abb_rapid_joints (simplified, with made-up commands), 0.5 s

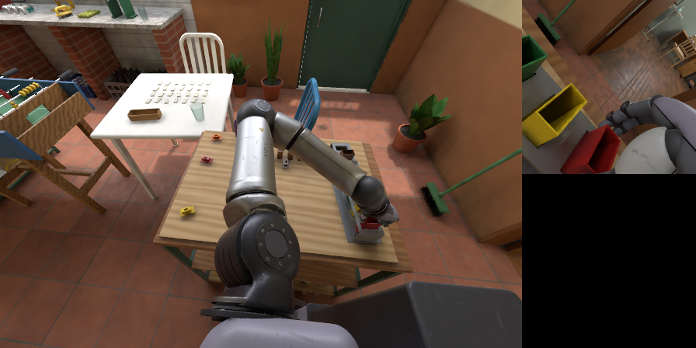R joints 121 77 -101 129 125 -42 -48, -256 -353 875, 0 0 -100, -100 -7 0, 46, tips 12 9 105, 20 67 105, 5 68 105, -8 36 47. Torso joints 752. Base. Head -85 52. Camera 55 -77 1418, 5 -61 -79, -100 -9 0
MoveAbsJ [120.6,76.9,-101.1,129.4,125.3,-42.0,-48.3], v10, fine, tool0;
g_MoveTo 46.3;
Set_thumb [12.5,8.7,104.7];
Set_index [20.2,67.4,105.4];
Set_middle [5.1,67.7,105.3];
Set_ring [-8.4,35.5,46.9];
Set_torso [752.4];
Set_base [0.0,0.0,0.0];
Set_head [-85.0,52.0];

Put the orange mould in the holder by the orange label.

MoveAbsJ [117.2,58.6,-102.7,129.6,89.5,-35.9,-5.8], v150, fine, tool0;
g_MoveTo 56.8;
Set_thumb [12.5,4.0,104.7];
Set_index [20.2,73.7,105.4];
Set_middle [5.1,73.7,105.3];
Set_ring [-8.3,33.6,54.2];
